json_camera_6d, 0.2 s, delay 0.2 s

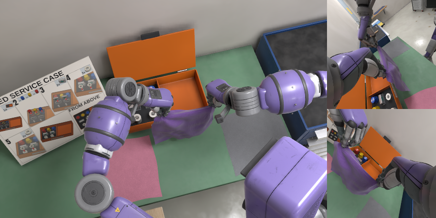R 166 -21 1140, 2 40 92, -48 -80 36, 0, tips 14 39 125, 24 48 125, 6 49 126, -10 43 56. L -3 12 1125, 5 41 91, -97 25 -6, 0, tips 15 -40 126, 21 -52 126, 3 -49 127, -13 -47 122. Base. Camera 1300, -3 -41 -91
{"right": {"position": [0.166, -0.021, 1.140], "rotation": [-0.879, 0.444, -0.174, -0.477, -0.804, 0.356], "gripper": 0.000, "thumb": [0.014, 0.039, 0.125], "index": [0.024, 0.048, 0.125], "middle": [0.006, 0.049, 0.126], "ring": [-0.010, 0.043, 0.056]}, "left": {"position": [-0.003, 0.012, 1.125], "rotation": [0.249, 0.879, -0.406, -0.967, 0.247, -0.060], "gripper": 0.000, "thumb": [0.015, -0.040, 0.126], "index": [0.021, -0.052, 0.126], "middle": [0.003, -0.049, 0.127], "ring": [-0.013, -0.047, 0.122]}, "base": [0.000, 0.000, 0.000]}

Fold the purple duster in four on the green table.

{"right": {"position": [0.164, -0.023, 1.163], "rotation": [-0.902, 0.403, -0.156, -0.432, -0.825, 0.365], "gripper": 0.000, "thumb": [0.017, 0.055, 0.119], "index": [0.021, 0.040, 0.122], "middle": [0.005, 0.040, 0.122], "ring": [-0.010, 0.042, 0.056]}, "left": {"position": [-0.005, 0.004, 1.134], "rotation": [0.249, 0.879, -0.406, -0.967, 0.246, -0.061], "gripper": 0.000, "thumb": [0.017, -0.061, 0.119], "index": [0.020, -0.040, 0.122], "middle": [0.004, -0.042, 0.123], "ring": [-0.013, -0.047, 0.122]}, "base": [0.000, 0.000, 0.000]}
